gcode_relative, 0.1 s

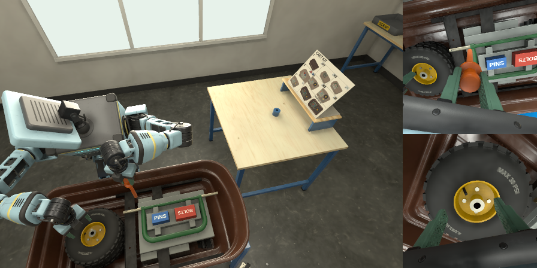R 510 -74 200, 0 -1 -100, -68 73 -1, 77. L 433 179 372, 1 0 -100, 42 91 0, 28. Base. Camera 939 371 1227, -62 16 -77, 25 97 0

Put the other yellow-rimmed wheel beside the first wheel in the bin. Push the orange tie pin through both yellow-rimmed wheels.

T1 G91 G1 X-8.4 Y-19.4 Z11.2 A0.0 B-0.1 C-1.5 S82.2
T2 G91 G1 X4.0 Y-10.9 Z-0.5 A0.0 B0.0 C0.0 S0.0
